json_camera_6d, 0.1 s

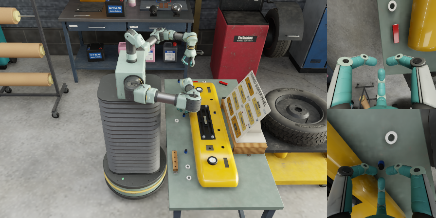R 149 19 2044, -2 76 65, -52 -56 65, 22, tips 0 -19 132, 17 10 133, -16 9 133. L 212 -362 2346, -2 76 65, 43 59 -68, 24, tips 0 20 133, 17 -10 133, -17 -10 133. Base. Camera 1382, 2 -76 -65
{"right": {"position": [0.149, 0.019, 2.044], "rotation": [-0.856, 0.321, -0.404, -0.516, -0.562, 0.647], "gripper": 0.022, "thumb": [0.000, -0.019, 0.132], "index": [0.017, 0.010, 0.133], "middle": [-0.016, 0.009, 0.133]}, "left": {"position": [0.212, -0.362, 2.346], "rotation": [0.904, -0.263, 0.337, 0.427, 0.592, -0.684], "gripper": 0.024, "thumb": [0.000, 0.020, 0.133], "index": [0.017, -0.010, 0.133], "middle": [-0.017, -0.010, 0.133]}, "base": [0.000, 0.000, 0.000]}

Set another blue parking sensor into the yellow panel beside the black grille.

{"right": {"position": [0.148, 0.027, 2.051], "rotation": [-0.856, 0.321, -0.404, -0.516, -0.561, 0.647], "gripper": 0.022, "thumb": [0.000, -0.019, 0.133], "index": [0.017, 0.009, 0.133], "middle": [-0.017, 0.009, 0.133]}, "left": {"position": [0.212, -0.362, 2.345], "rotation": [0.904, -0.264, 0.337, 0.427, 0.592, -0.683], "gripper": 0.023, "thumb": [0.000, 0.020, 0.133], "index": [0.017, -0.010, 0.133], "middle": [-0.017, -0.010, 0.133]}, "base": [0.000, 0.000, 0.000]}
